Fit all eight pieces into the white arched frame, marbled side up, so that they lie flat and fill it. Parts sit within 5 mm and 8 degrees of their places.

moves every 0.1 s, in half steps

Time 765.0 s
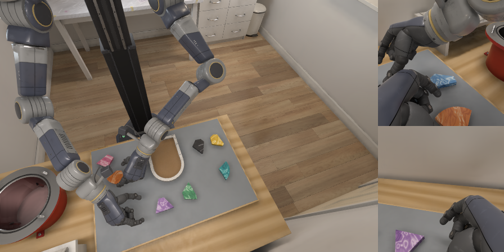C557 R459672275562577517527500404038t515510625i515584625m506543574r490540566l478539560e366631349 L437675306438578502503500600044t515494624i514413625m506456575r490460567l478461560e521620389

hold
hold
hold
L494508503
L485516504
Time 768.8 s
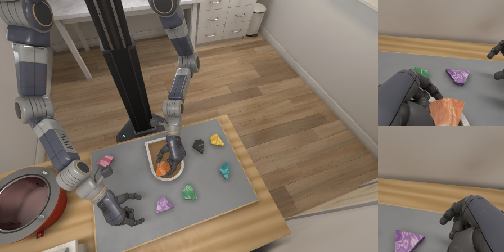C557 R459672275562577517527500404038t515510625i515584625m506543574r490540566l478539560e366631349 L480676314453578458433500574033t516486624i515422625m506455565r490458557l478459552e501644432

L563506514500470500500e461510523
L533508508500484500500e479504509
L509508505
L501504504
L499502504
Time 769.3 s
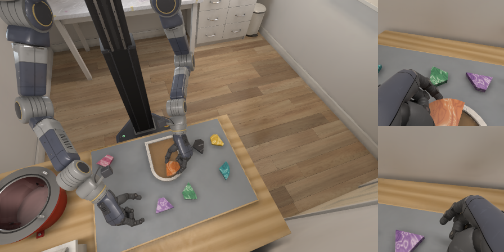C557 R459672275562577517527500404038t515510625i515584625m506543574r490540566l478539560e366631349 L486677315458578453426500567033t516486624i515422625m506455565r490458557l478459552e496646435

hold
hold
L499510504495498493500
L497520506489500491500
L496518503
L498512504
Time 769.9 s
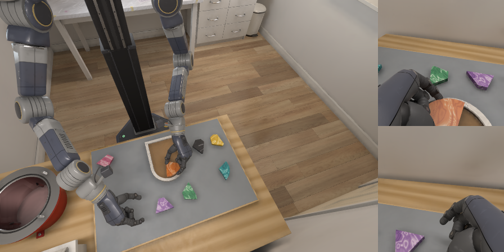C557 R459672275562577517527500404038t515510625i515584625m506543574r490540566l478539560e366631349 L486680315461577450426506567033t516486624i515422625m506455565r490458557l478459552e494646437

hold
L500500502
hold
hold
Lt500494500i500506500
Lt500498500i500502500
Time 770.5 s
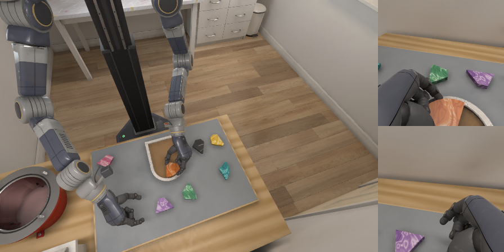C557 R459672275562577517527500404038t515510625i515584625m506543574r490540566l478539560e366631349 L486682315461577450426506567033t516486624i515422625m506455565r490458557l478459552e494646437

Lt500501500i500499500
Lt500502500i500498500
Lt500503500i500497500
Lt500504500i500496500
Lt500503500i500496500m500501504r500501504l500501503
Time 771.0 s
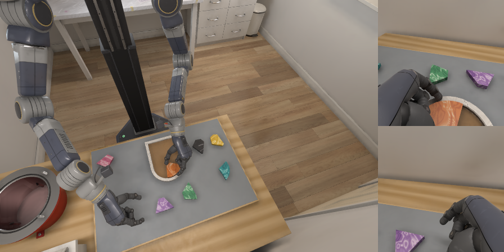C557 R459672275562577517527500404038t515510625i515584625m506543574r490540566l478539560e366631349 L486682315461577450426506567038t515490624i515419625m506455565r490458557l478459552e494646437

Lm500500506l500501504
Lm500500506l500501503
Lm500501505r500500502
Lm500501504r500500502l501500502
hold
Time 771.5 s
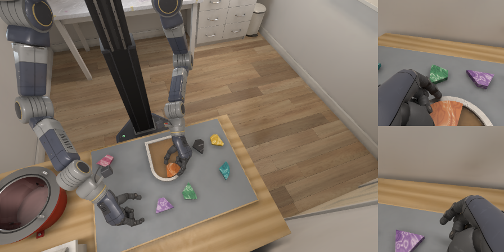C557 R459672275562577517527500404038t515510625i515584625m506543574r490540566l478539560e366631349 L486682315461577450426506567040t515492624i515416625m506456572r490459562l478460556e494646437

Lr500500502
Lr500500502l500500502
R505498505 L498490504r500500502
R515500508 L499478504r500500502
R532502514 L505464505500498498500
R546504518 L517456506500494498500r500501501l501501501e490502499
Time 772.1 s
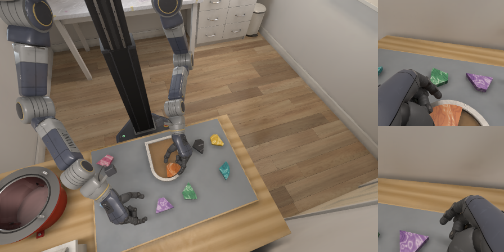C557 R462673276562577517527500404038t515510625i515584625m506543574r490540566l478539560e368631349 L486677315462578450426507567040t515492624i515416625m506457574r490459565l478460559e495646437

R548506520 L545466510502484498500e484504500
R538506515500502500500 L575480516506474497500
R521506509 L598486521509468495500
R505504505 L610488522511464495500
L614490525512460498500e509500479
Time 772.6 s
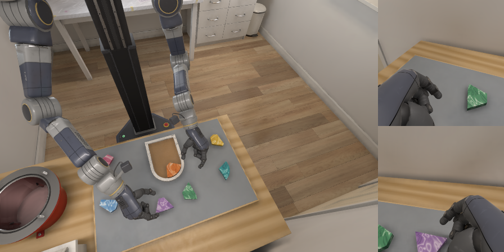C557 R471675279562577517526500403038t515510625i515584625m506543574r490540566l478539560e373631348 L508671319477582447412506547040t515492624i515416625m506456574r490460566l479461560e489647436

L612490524512460498500e553492479
L616486521510460497500e574484475
L617486519510460499500e576480471
L616486521512460500500e573474465
L616486521512460500500e569470462
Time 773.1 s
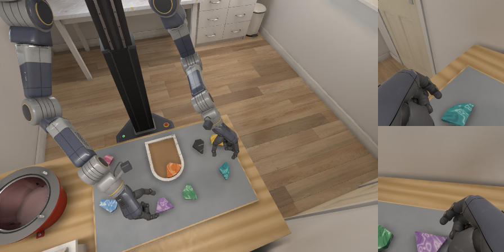C557 R471675279562577517526500403038t515510625i515584625m506543574r490540566l478539560e373631348 L541669325497588452401503512040t515492624i515416625m506456574r490460566l479461560e506643430

L614486521512460502500e568468460
L612486520512460504500e564464456
L607488518510464503500e556462457
L593488516508468503500
L561492512506478503500
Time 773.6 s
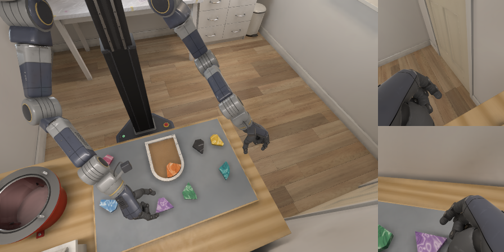C557 R471675279562577517526500403038t515510625i515584625m506543574r490540566l478539560e373631348 L571666330509592462403500477040t515492624i515416625m506456574r490460566l479461560e521634419

L531494508504488501500
hold
L500498502
hold
hold
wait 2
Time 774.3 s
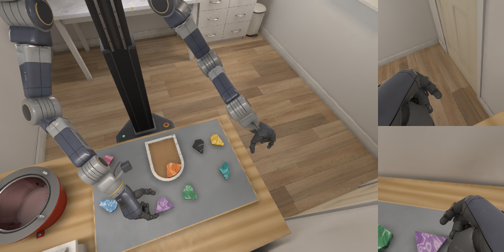C557 R471675279562577517526500403038t515510625i515584625m506543574r490540566l478539560e373631348 L575666331511593464404500472040t515492624i515416625m506456574r490460566l479461560e523632417

hold
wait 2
R506506503
R512516504
R517524506
R521528507
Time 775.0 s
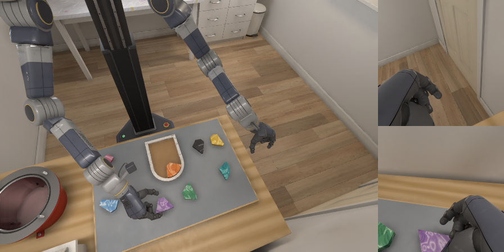C557 R474679280562577517526500403038t515510625i515584625m506543574r490540566l478539560e375631348 L575666331511593464404500472040t515492624i515416625m506456574r490460566l479461560e523632417

R519530506 L498498502
R513528506
R507524505
R502516502
hold
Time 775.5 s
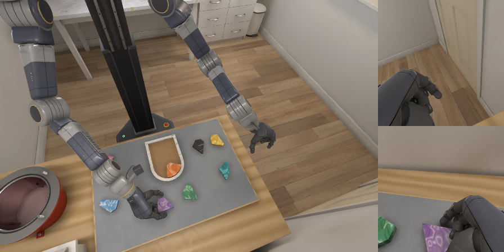C557 R477685280562577517526500403038t516510625i515584625m506543574r490540566l478539560e379631347 L575666331511593464404500472040t515492624i515416625m506456574r490460566l479461560e523632417

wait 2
Rt500504500i500496500
Ri500495500
Ri500495500
Rt499503500i500495500
Rt499504500i500495500
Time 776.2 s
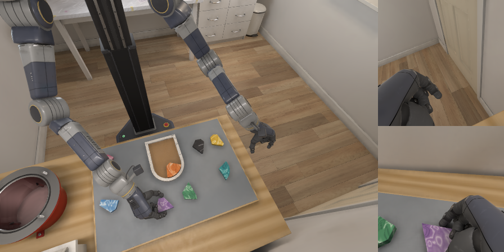C557 R477685280562577517526500403032t516514625i515578626m506543574r490540566l478539560e379631347 L575666331511593464404500472040t515492624i515416625m506456574r490460566l479461560e523632417

Ri500495500
Rt500504500i500495500
R498500502t500505500i500495500
Rt500503499i500497499
Rt500507499i501494499m500500498r500501498l501500498
R498498502t499508499i500493499m500500497r500500497
R498488502m500500497r500500497l501500497e495494493
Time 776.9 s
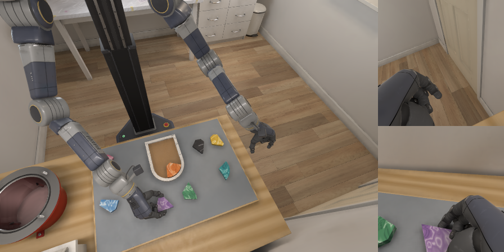C557 R477685280562577517526500403027t516516625i515573625m506543573r490540564l479539558e379631347 L575666331511593464404500472040t515492624i515416625m506456574r490460566l479461560e523632417

R498476504t499509499i500493499m500500497r500500497
R497458506500502500500t501508499i501492499m500500497r500500497l500500498
R496452512500506500500t501505499i501494499m500500497r500500497l500500498
R495464526500518500500i501495499m500500497r500501498l500501498
R493482541500530500500m500501498
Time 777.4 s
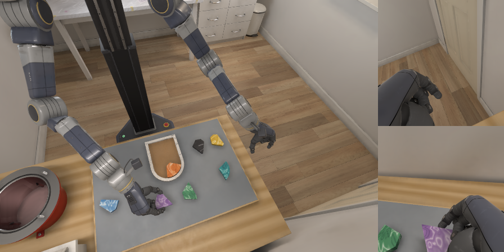C557 R476677283563577513520500402027t515516624i515573625m506543568r490540560l479540555e376633351 L575665331511593464404500472040t515492624i515416625m506456574r490460566l479461560e523632417

R489494551500538498500m500501500l500501500 L498498502
R489498557500544500500
R486500563500550500500i500494499
R485500567500554500500t501507500i501493499m500500499
R487500571500556500500i501492499r499501499l500500499
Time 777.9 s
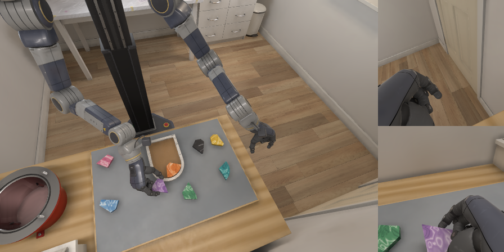C557 R473676297563577486477501403027t515516624i515573625m506544568r490541560l479540554e380645373 L575666331510593464404500472040t515492624i515416625m506456574r490460566l479461560e523632417

R487500571500556500500t501508499m500500498
R487502571500558500500m500500498r500501498l500501498
R489500571500558502500e537492482
R491500571500556502500e548488474
R491502569500556502500
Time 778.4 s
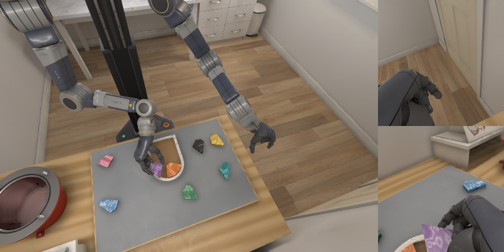C557 R469676315547576455430500428027t515517624i515573626m506544565r490542558l478541552e389644374 L575666331511593464404500472040t515492624i515416625m506456574r490460566l479461560e523632417

R491502569500556500500
R491500569500556500500
R490500563502550502500
R494504550502538502500e554486519
R496506534502524500500e537494525
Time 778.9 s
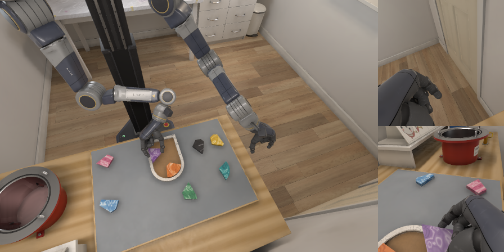C557 R466676330521576438405500468027t515517624i515573626m506544565r490542558l478541552e405640375 L575666331511593464404500472040t515492624i515416625m506456574r490460566l479461560e523632417

R496508518502512500500e518498516
R497506506e509498507
R498504502502500500500
hold
hold
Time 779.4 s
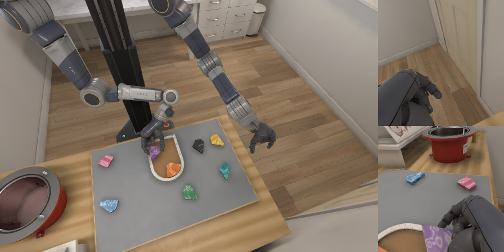C557 R466678332518577438404500473027t515517624i515573626m506544565r490542558l478541552e407640377 L575666331511593464404500472040t515492624i515416625m506456574r490460566l479461560e523632417

hold
R500504500500502500500
R500512500500504500500
R498514500e507500511
R498512500e502504514
R498508502
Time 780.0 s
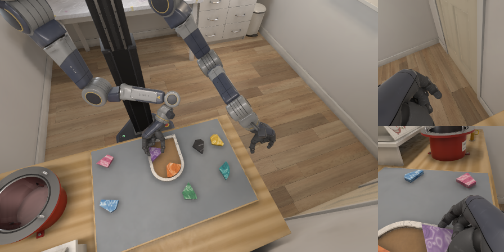C557 R466681332516577438403500475027t515517624i515573626m506544565r490542558l478541552e409640379 L575666331510593464404500472040t515492624i515416625m506456574r490460566l479461560e523632417

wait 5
R496498501
hold
hold
hold
Rt500504500i500496500
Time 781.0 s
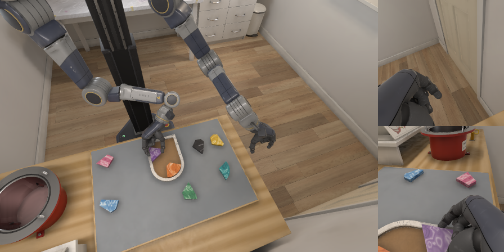C557 R466681332516577438403500475027t515517624i515573626m506544565r490542558l478541552e408640379 L575666331511593464404500472040t515492624i515416625m506456574r490460566l479461560e523632417

Rt500501500i500499500
Rt500498500i500501500
Rt500497500i500503500
Rt500496500i500504500
Rt500495500i500507500m500500502r500500502l500500501
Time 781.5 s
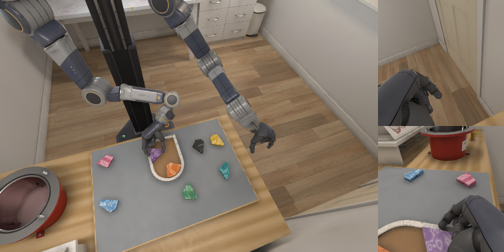C557 R466681332516577438403500475032t515513624i515576626m506544565r490542558l478541552e408640379 L575666331510593464404500472040t515492624i515416625m506456574r490460566l479461560e523632417

Rt500498500m500499505r500500503l501498503
Rm500500506r500499504l500499503
Rm500500506r500500504l501498503
Rm500500504r500500502l501498503
Rr500500502l501499503
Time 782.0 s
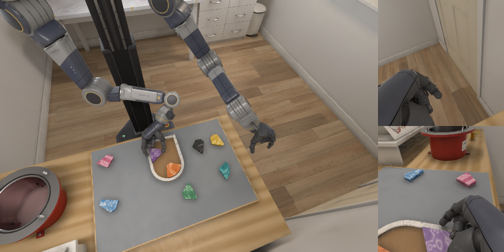C557 R466681332516577438403500475036t515511624i515582626m506544573r490542563l479539557e408640379 L575666331510593464404500472040t515492624i515416625m506456574r490460566l479461560e523632417

Rm500500501r500500502
Rm500500501
Rr500499501l500500501
Rr500499501
R498494500t500492500i500509500 L494498501t500498500i501502500
R498484502t500489500i500511500r500499501 L488500498498500500500t500494500i501506500m500500498r500500498l500499498
R494472499e499500508 L469504494494500497500t500499500i501501500m500500501r500499500l500500499
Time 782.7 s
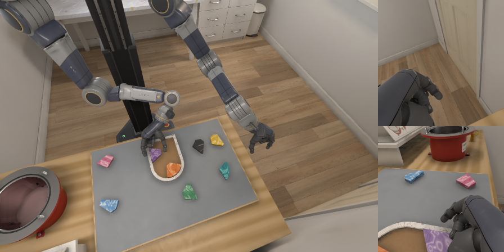C557 R466679332516577438403500475049t515503625i515591626m506544574r490540566l479539559e408640379 L574666330511592463404500472035t515488624i515420625m506456573r490460565l479461559e523632417

R489462493500502500500e498502512 L443510489488500496500t500494500i500505500m500500499r500500499l500500499
R477466477500506500500e494504513 L419516484483500494500t500499500i500499500m500500501r500500501l500500501
R456482452500512500500e488508513 L402520481479500493500
R436496429500516500500e482508502 L396520479477500493500
R426498416500518500500 L398522479479500493500
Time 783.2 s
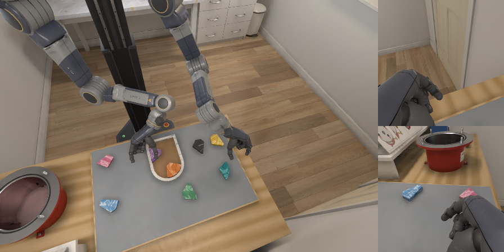C557 R457673322512577437402500482053t515500624i515592626m506544574r490540566l479539559e406642382 L553670325515585449404500472034t515487624i515419625m506457574r490460566l478461560e511640421

R421498411502520500500 L414520481482500496500l501500500e463516507
R421498411502520500500 L437516486486500496500e477510503
R423498411500520500500 L463512493490500497500
R422500413500520500500 L482508498
R431500425500518500500
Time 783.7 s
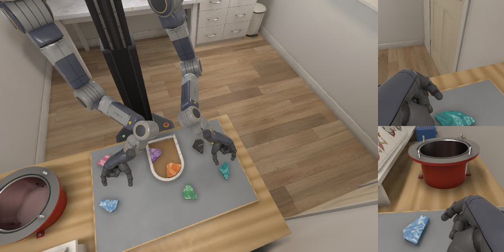C557 R433673295498578438400500503053t515500624i515592626m506544574r490540566l479539559e402642375 L539674321518578440404500472034t515487624i515419625m506457574r490460566l479461560e504643422

R445500441500514500500 L500500502
R464502463500508500500
R484504484500504500500
hold
hold
hold
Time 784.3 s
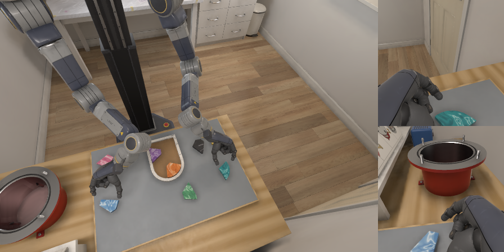C557 R427674288495579438400500508053t515500624i515592626m506544574r490540566l479539559e403640371 L539674321518578440404500472034t515487624i515419625m506457574r490460566l479461560e504643422

hold
R498500502 L501506494
L502516488
L504524482
L507528479
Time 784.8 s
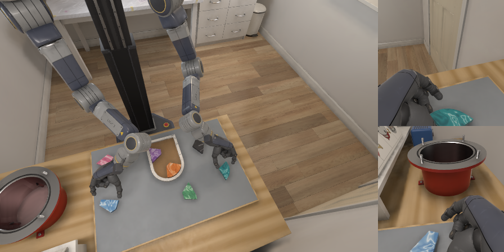C557 R427674288495579438400500508053t515500624i515592626m506544574r490540566l479539559e403640371 L540679318518578440404500472034t515487624i515419625m506457574r490460566l479461560e505643420

L505532480
L504530486
L501522492
L500514500
L498506502
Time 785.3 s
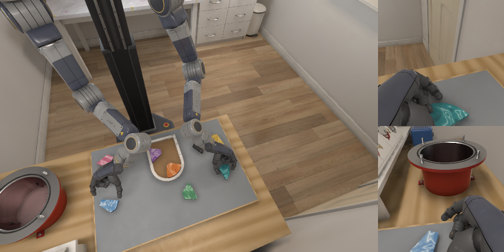C557 R427674288495579438400500508053t515500624i515592626m506544574r490540566l479539559e403640371 L541685315518578440404500472034t515487624i515419625m506456574r490460566l479461560e507641416

hold
hold
Lt499496500i499504500
Lt499495500i499505500
Li500505500
Lt499496500i500505500
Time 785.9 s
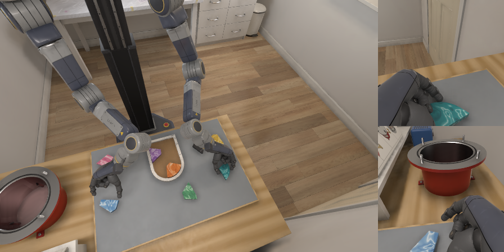C557 R427674288495579438400500508053t515500624i515592626m506544574r490540566l479539559e403640371 L541685315518578440404500472029t516484625i515423625m506457574r490460566l479461560e506641416

Lt499496500i500505500
Lt499496500i500505500
Lt499495500i500505500
Lt499495500i500506500
Lt499498500i500501500
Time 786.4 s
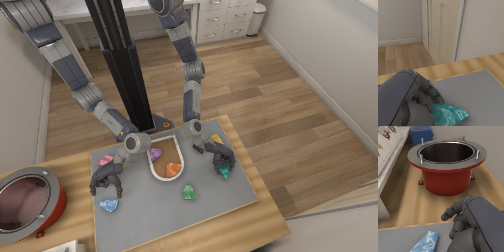C557 R427674288495579438400500508053t515500624i515592626m506544574r490540566l479539559e403640371 L541685315518578440404500472024t516482625i515429626m506457574r490460566l479461560e506641416

Lt499495499i500505499r500500499
L500498502t500492498i501508498m500500497r500500497l500500497
L500488502
L498476502m500500497r500500497
L496460501500502500500t500494499i501505499m500500497r500500497l501499498e510494501
L492450501500508500500i500505499m500500497e511496505
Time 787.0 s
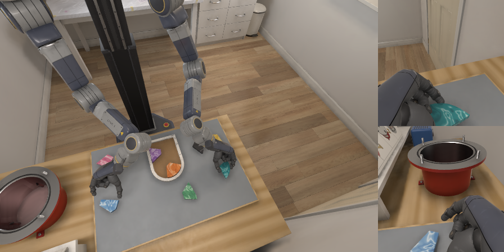C557 R427674287495579438400500508053t515500624i515592626m506544574r490540566l479539559e403640371 L540679315517578440404500473022t515481624i515430625m506456570r490460562l479460556e507641417

L480462501500520500500r500499498l500499498
L464484501500534500500
L454494500498546500500
L446496499498554500500e477512552
L444496499500556500500e484506544
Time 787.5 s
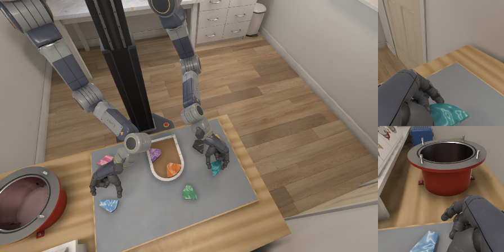C557 R427674288495579438400500508053t515500624i515592626m506544574r490540566l479539559e403640371 L528676315493578438401500511022t515481624i515430625m506456568r490459560l478459554e503644427

L444498499500556500500e497500538
L444498499498558500500e520492531
L446498497500558500500e552480523
L444498497500558498500e579464512
L442500497500558500500i501506499e599448500
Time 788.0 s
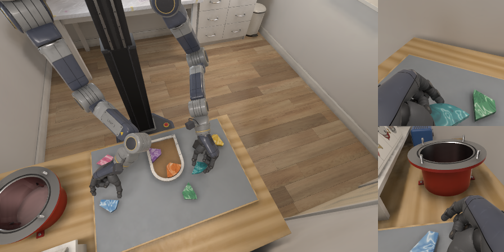C557 R427674288495579438400500508053t515500624i515592626m506544574r490540566l479539559e403640371 L514676314465578448418501557022t515481624i515430625m506456568r490459560l478459554e511640435

L444500499500556500500t500493499i501507499m500500499e609432484
L444500497500556500500i501508499m500499498r500499499e613414464
L444500497500556500500t501492499r500499498l500500499
L446498495500552500500m500499498l500500498
L458496495500540500500r500499498
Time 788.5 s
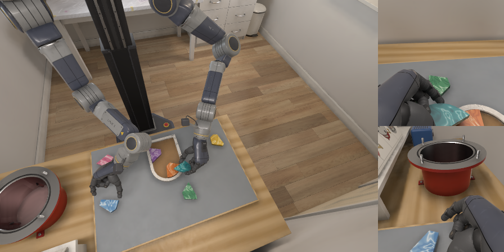C557 R427674288495579438400500508053t515500624i515592626m506544574r490540566l479539559e403640371 L497676314443578474460501591023t516480624i515430626m506455566r490458558l478459553e539617424

L468496496502528500500
L474498499502520500500t500493499m500500499e532378395
L473502503500518500500t500495500i501505499m500501500e506350362
L482498500500516500500m500501501r500501501l501500501e469344347
L489492493498516500500m500501502r500501502l501500502e451388379
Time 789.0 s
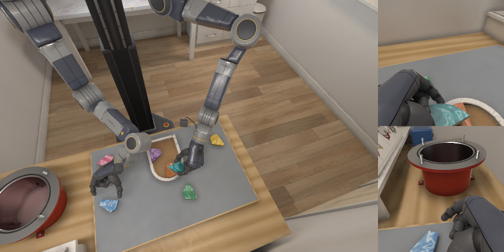C557 R427674288495579438400500508053t515500624i515592626m506544574r490540566l479539559e402640371 L492677314439578485476500597023t515481625i515430626m506456565r490458558l478459553e544582393

L475492493500524500500m500500502e458448430
Re500500498 L460496499500534500500e467486456
Re500506500 L454498500500540500500e469500460
L448500497500546500500e465510459
L442498495500552500500e457510456
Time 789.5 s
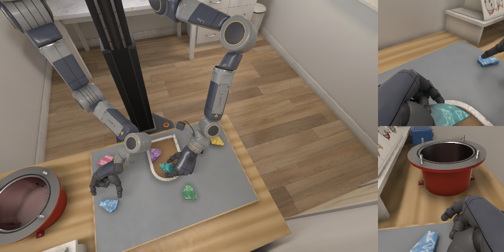C557 R427674288495579438400500508053t515500624i515592626m506544574r490540566l479539559e402640371 L480676312438578508514501599023t515481625i515430626m506456567r490458560l479459554e534576379

L448504497502544500500e457518458
L464506499502532500500e466520469
L480506501500518500500e480518483
L492504503e493516493
L498502502e498512498
